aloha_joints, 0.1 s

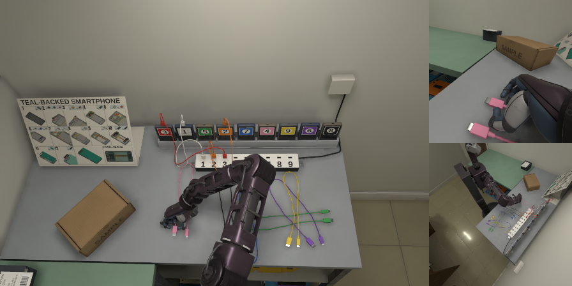R joints 43 98 -86 110 -22 23 127, 326 -324 -2, -11 53 -84, 98 20 0, 13, tips 15 22 90, 15 57 91, 5 37 62, -8 33 56, -18 33 50. Torso joints 646. Base. Camera -31 -23 1240, 22 -47 -85, -95 -30 -8
[0.747, 1.709, -1.494, 1.916, -0.382, 0.404, 2.219, 0.16, 0.015, 0.022, 0.090, 0.015, 0.057, 0.091, 0.005, 0.037, 0.062, -0.008, 0.033, 0.056, -0.018, 0.033, 0.050, 0.646, 0.000, 0.000, 0.000]

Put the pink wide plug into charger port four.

[0.749, 1.705, -1.503, 1.912, -0.372, 0.402, 2.206, 0.14, 0.014, 0.024, 0.091, 0.014, 0.055, 0.092, 0.005, 0.037, 0.063, -0.008, 0.034, 0.055, -0.018, 0.033, 0.049, 0.646, 0.000, 0.000, 0.000]
